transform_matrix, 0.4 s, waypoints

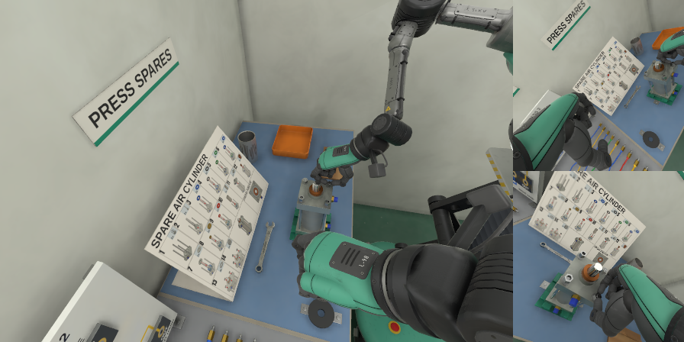R 444 4 183, -1 1 -100, 100 -7 -1, 1, tips 17 35 105, 18 59 108, 6 43 71, -10 40 64, -21 39 57. L 439 322 362, 1 0 -100, -91 42 -1, 32, tips 16 -15 108, 16 -79 108, 6 -43 74, -10 -40 66, -21 -39 59. Base. Camera 475 452 729, 25 -63 -74, -96 -26 -10
right matrix: 0.072 0.997 -0.012 0.444 0.997 -0.072 0.014 0.004 0.013 -0.013 -1.000 0.183; gripper: 0.001; thumb: 0.017 0.035 0.105; index: 0.018 0.059 0.108; middle: 0.006 0.043 0.071; ring: -0.010 0.040 0.064; little: -0.021 0.039 0.057
left matrix: -0.416 -0.909 0.009 0.439 -0.909 0.416 0.004 0.322 -0.007 -0.006 -1.000 0.362; gripper: 0.032; thumb: 0.016 -0.015 0.108; index: 0.016 -0.079 0.108; middle: 0.006 -0.043 0.074; ring: -0.010 -0.040 0.066; little: -0.021 -0.039 0.059
base: 0.000 0.000 0.000

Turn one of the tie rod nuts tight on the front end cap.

right matrix: 0.688 0.725 -0.013 0.441 0.726 -0.688 0.010 0.004 -0.001 -0.016 -1.000 0.183; gripper: 0.000; thumb: 0.018 0.042 0.102; index: 0.020 0.050 0.103; middle: 0.006 0.043 0.067; ring: -0.010 0.040 0.059; little: -0.021 0.040 0.054
left matrix: -0.416 -0.909 0.009 0.439 -0.909 0.416 0.003 0.322 -0.007 -0.007 -1.000 0.362; thumb: 0.016 -0.014 0.108; little: -0.021 -0.039 0.060
